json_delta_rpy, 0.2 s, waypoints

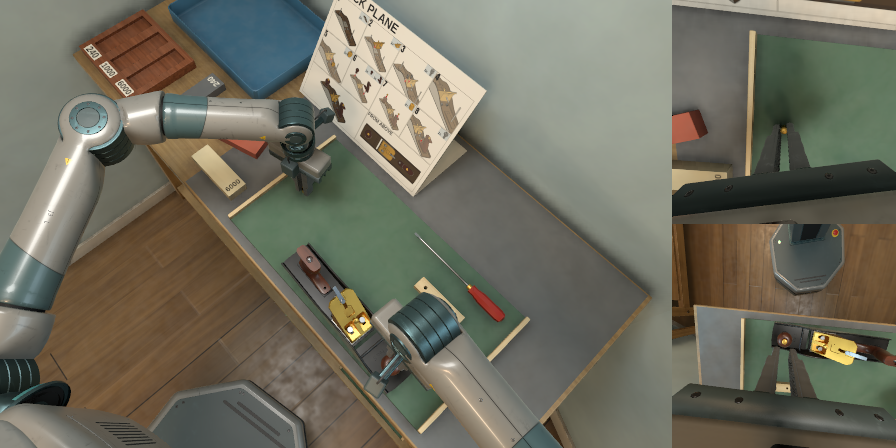R 479 -245 162, 0 0 -100, 28 96 0, 17. L 706 137 29, 0 0 -100, 1 -100 0, 12. Base. Camera 324 -221 1012, 32 23 -92, 57 -82 0

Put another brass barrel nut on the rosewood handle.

{"right": {"position": {"x": 0.0, "y": 0.0, "z": 0.1}}, "left": {"position": {"x": -0.2, "y": -0.2, "z": 5.2}, "grip": 0.00}}
